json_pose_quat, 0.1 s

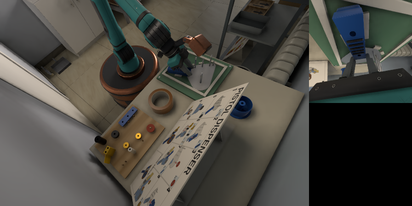R 724 -52 45, 55 21 -81, -38 93 -2, 31. Camera 971 -441 605, -43 25 -87, 75 63 -19
{"arm": {"position": [0.724, -0.052, 0.045], "rotation": [0.303, -0.186, 0.933, 0.050], "gripper": 0.031}}

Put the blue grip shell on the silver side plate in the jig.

{"arm": {"gripper": 0.046}}
